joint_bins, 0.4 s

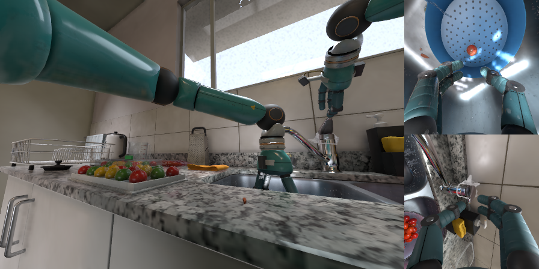R joints 137 59 -81 90 62 -73 67, 718 -111 372, 82 0 -57, 57 -1 82, 21, tips 0 -20 145, 12 19 147, -12 19 147. L joints 131 45 -101 84 -71 73 -69, 559 53 93, -1 0 -100, -66 -75 0, 31, tips 0 25 146, 12 -23 146, -12 -24 147. Torso joints 349. Base. Head 29 -9. Camera 165 41 226, 86 48 15, 49 -87 0

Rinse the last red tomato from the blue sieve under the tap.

128 128 128 128 128 128 128 44 128 128 128 128 128 128 128 128 128 126 125 128 125 127 127 128 63 128 128 128 128 128 128 128 128 128 128 128 128 128 128 128
